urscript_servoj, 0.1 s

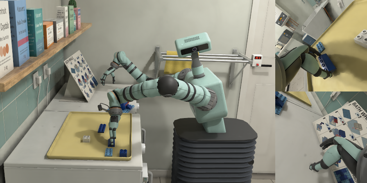R joints 65 48 17 72 99 -129 16, 640 -414 926, -1 0 -100, 86 51 -1, 64, tips 13 1 104, 18 78 105, 3 78 105. L joints 126 72 -119 96 123 -112 173, 566 373 876, 0 1 -100, 5 -100 -1, 39, tips 13 -4 105, 13 -74 106, 5 -37 57. Torso joints 126. Base. Camera 497 1696 1527, -3 -95 -30, -100 2 4
servoj([1.1401, 0.8374, 0.2970, 1.2633, 1.7225, -2.2537, 0.2835]) # right
rq_move(52) # right
set_thumb([0.013, 0.001, 0.104]) # right
set_index([0.018, 0.078, 0.105]) # right
set_middle([0.003, 0.078, 0.105]) # right
servoj([2.2024, 1.2480, -2.0730, 1.6799, 2.1463, -1.9634, 3.0278]) # left
rq_move(132) # left
set_thumb([0.013, -0.004, 0.105]) # left
set_index([0.013, -0.074, 0.106]) # left
set_middle([0.005, -0.037, 0.057]) # left
set_torso([0.126])
set_base([0.000, 0.000, 0.0000])

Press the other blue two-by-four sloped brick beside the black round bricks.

rq_move(51) # right
set_thumb([0.012, 0.000, 0.104]) # right
set_index([0.018, 0.077, 0.106]) # right
set_middle([0.003, 0.077, 0.105]) # right
servoj([2.2083, 1.2503, -2.0737, 1.6804, 2.1513, -1.9688, 3.0270]) # left
rq_move(178) # left
set_thumb([0.014, -0.023, 0.104]) # left
set_index([0.014, -0.054, 0.104]) # left
set_middle([0.005, -0.037, 0.055]) # left
set_base([0.000, 0.000, 0.0001])
